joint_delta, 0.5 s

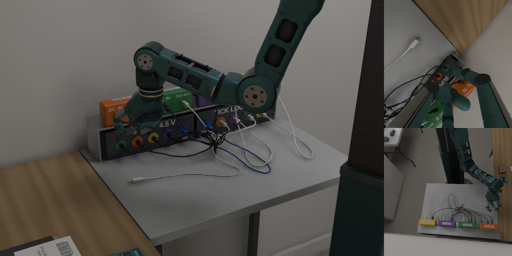R joints -23 12 97 0 -108 31, 513 128 965, 65 -10 -76, 75 -11 66, 32, tips 0 29 106, 19 11 152, -19 11 152. Torso joints 826. Base. Camera -411 1004 1563, 57 -70 -43, -77 -63 0

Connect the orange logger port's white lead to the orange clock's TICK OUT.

R534412520503565147499t500500499i501500500m500500500
